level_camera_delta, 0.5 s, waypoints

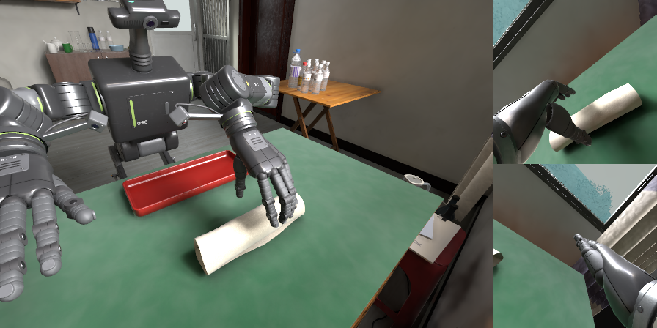R -209 240 161, 31 86 -41, 52 -51 -69, 28, tips 56 104 75, 26 140 101, 4 153 102, -18 145 97, -40 123 85. L 29 283 312, 8 99 -11, -60 14 79, 95, tips 15 8 124, 21 -101 126, 4 -103 126, -13 -103 122, -28 -100 105. Base. Camera 368, 2 53 85, 100 -3 0

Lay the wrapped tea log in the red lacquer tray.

R500500500t500500500i500503496m500500500r500500500l500500500 L501551498500501500499t500500500i500498500m500500500r500500500l500499500 B500500500
